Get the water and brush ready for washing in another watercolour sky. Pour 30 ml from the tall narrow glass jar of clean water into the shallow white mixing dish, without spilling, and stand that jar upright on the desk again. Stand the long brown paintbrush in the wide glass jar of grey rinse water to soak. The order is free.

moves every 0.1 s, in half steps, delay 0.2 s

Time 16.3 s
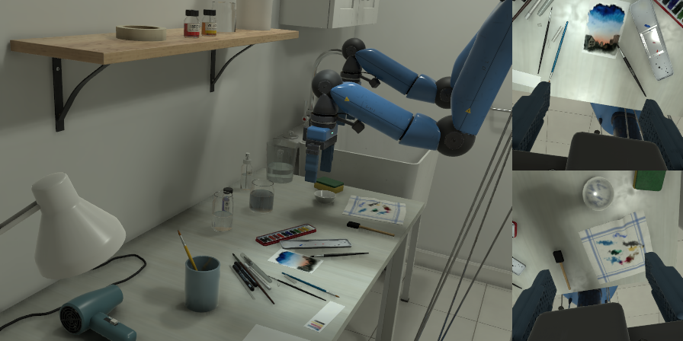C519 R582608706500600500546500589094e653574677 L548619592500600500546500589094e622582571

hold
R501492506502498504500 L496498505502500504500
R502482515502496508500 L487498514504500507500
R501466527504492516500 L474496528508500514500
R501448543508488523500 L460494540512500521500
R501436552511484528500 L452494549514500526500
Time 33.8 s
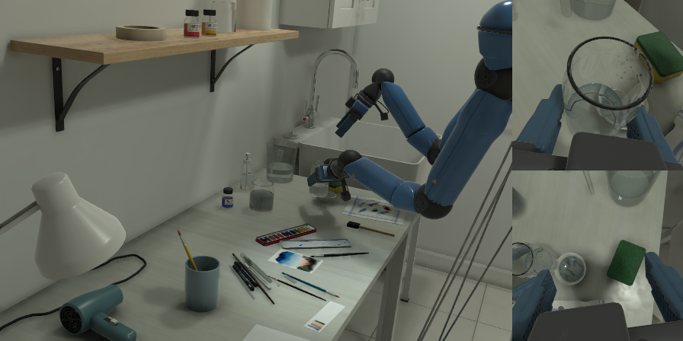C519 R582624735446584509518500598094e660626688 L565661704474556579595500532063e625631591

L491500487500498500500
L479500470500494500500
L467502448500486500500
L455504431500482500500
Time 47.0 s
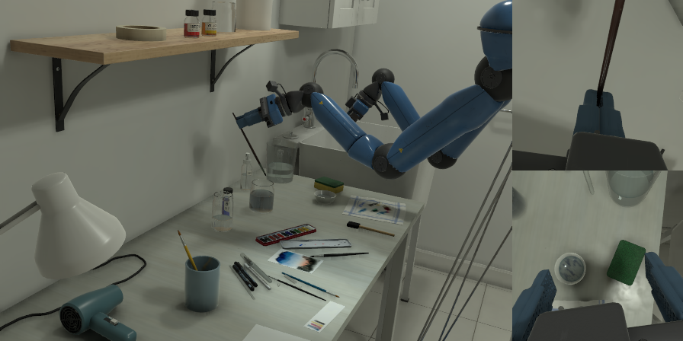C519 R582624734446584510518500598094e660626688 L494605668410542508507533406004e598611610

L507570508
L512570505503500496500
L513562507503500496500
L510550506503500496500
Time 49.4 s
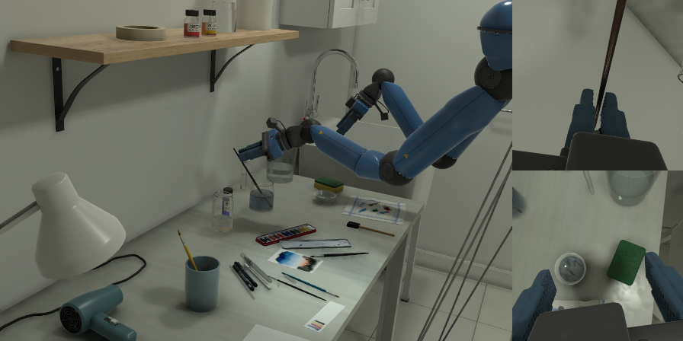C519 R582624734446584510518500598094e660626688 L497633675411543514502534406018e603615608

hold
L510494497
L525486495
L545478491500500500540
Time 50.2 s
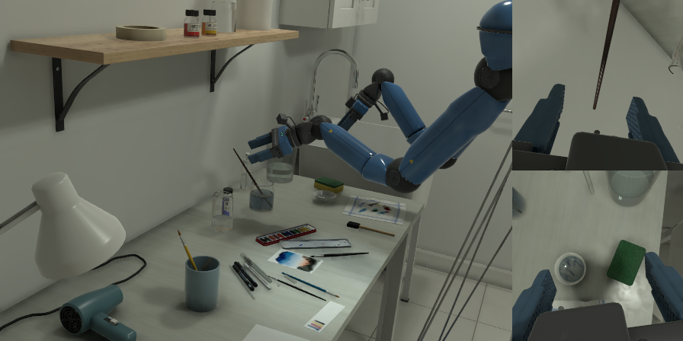C519 R582624735446584509518500598094e660626688 L507629673411543514502534406073e609620605

L554486473
L532494483
L512498493
hold
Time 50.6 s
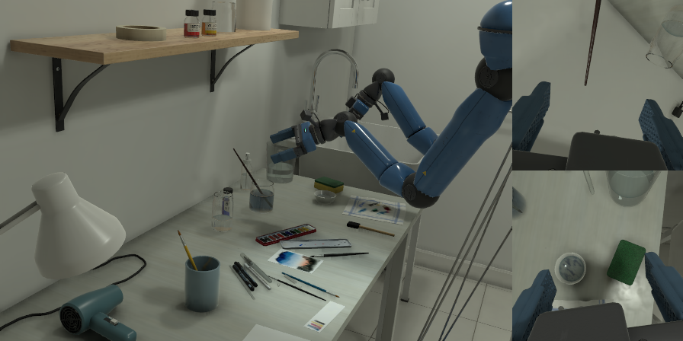C519 R582624734446584509518500598094e660626688 L523624667411543514502534406094e618627598

hold
hold
hold
hold
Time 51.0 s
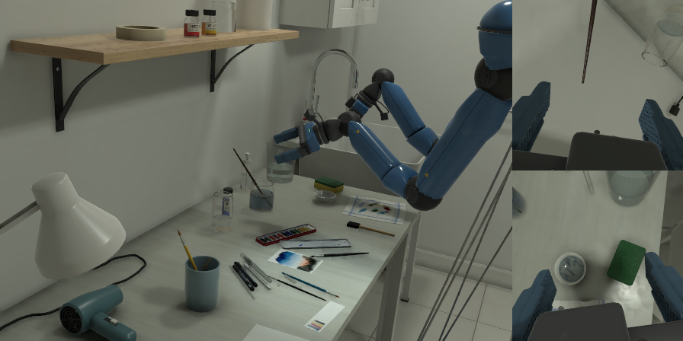C519 R582624735446584509518500598094e660626688 L524624666411543514502534406094e619627597

hold
hold
hold
hold
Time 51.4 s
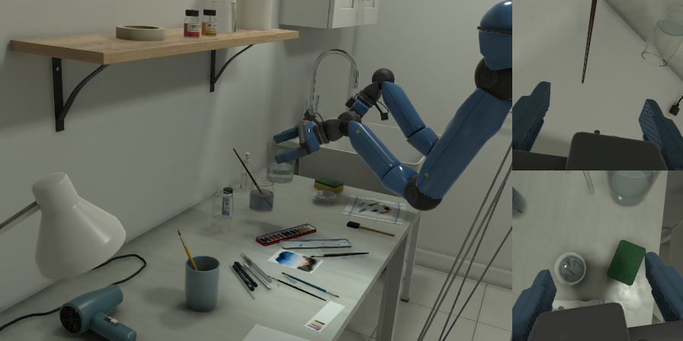C519 R582624734446584510518500598094e660626688 L524624666411543514502534406094e619627597

hold
hold
hold
hold
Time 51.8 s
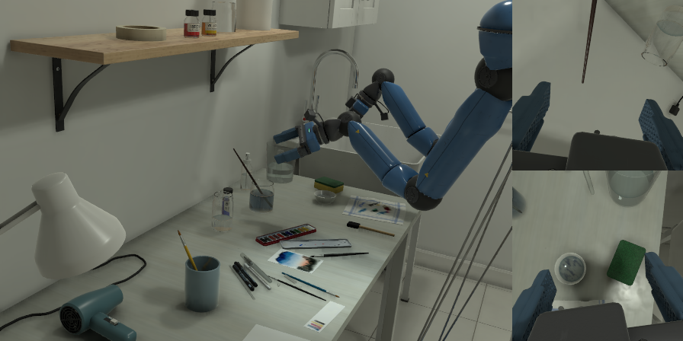C519 R582624734446584510518500598094e660626688 L524624666411543514502534406094e619627597

hold
hold
hold
hold
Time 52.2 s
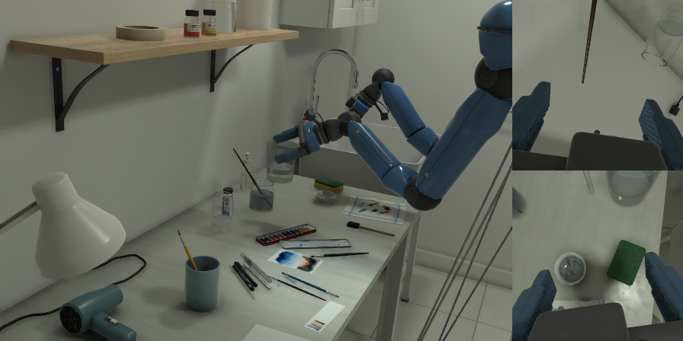C519 R582624734446584510518500598094e660626688 L524624666411543514502534406094e619627597

done
